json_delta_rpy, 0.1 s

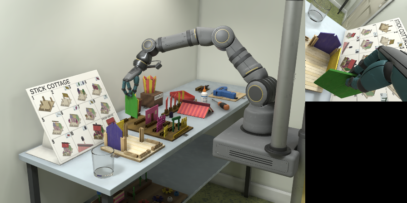R 570 169 191, 0 0 -100, 38 92 0, 1, tips 13 32 105, 18 43 106, 3 47 105. Base. Camera -380 1413 653, 53 -79 -30, -83 -56 0

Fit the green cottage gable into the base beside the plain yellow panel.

{"arm": {"position": {"x": -6.7, "y": 6.4, "z": 1.2}, "rotation": {"roll": 0.0, "pitch": 0.1, "yaw": 4.0}, "grip": 0.00}}
